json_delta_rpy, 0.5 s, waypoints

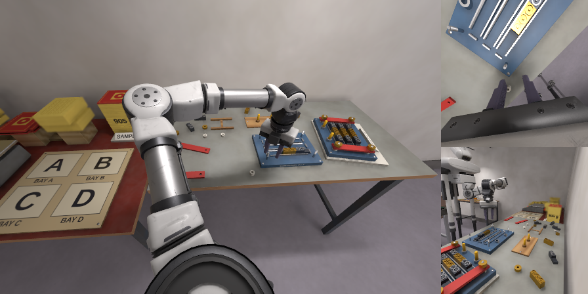R 642 -267 97, 1 -1 -100, -69 -72 0, 35. Base. Camera 250 -12 552, 70 -11 -71, -15 -99 0

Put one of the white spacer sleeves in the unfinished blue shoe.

{"arm": {"position": {"x": -19.9, "y": 71.3, "z": -43.1}, "rotation": {"roll": 0.4, "pitch": 0.5, "yaw": 24.3}}}
